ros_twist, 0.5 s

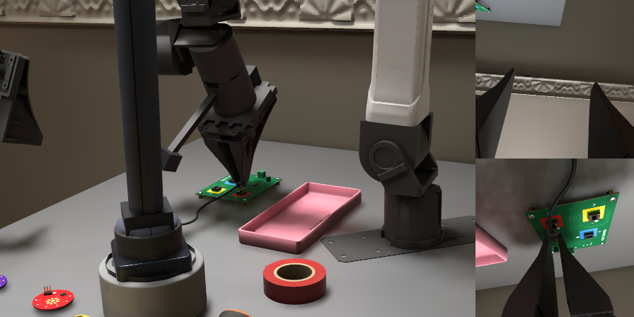R 251 -148 34, 35 -33 -88, 71 70 2, 9. L 285 130 117, 63 -68 -38, 76 64 11, 75. Camera -639 54 340, 93 -21 -29, -24 -97 -5

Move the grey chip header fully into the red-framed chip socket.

right_twist: {linear: {x: 0.000, y: 0.000, z: -0.006}, angular: {x: 0.00, y: 0.00, z: 0.01}}
right_gripper: {position: 0.000}
left_twist: {linear: {x: 0.000, y: 0.000, z: 0.000}, angular: {x: 0.00, y: 0.00, z: 0.00}}
left_gripper: {position: 0.075}
